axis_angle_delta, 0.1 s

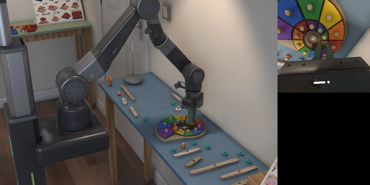R 574 -95 47, 0 0 -100, 88 47 0, 11. Base. Camera -278 -1510 981, 35 83 -44, 92 -39 -2

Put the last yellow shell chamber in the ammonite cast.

position: 0.0 0.0 -0.5; gripper: 0.0
base: 0.0 0.0 0.0
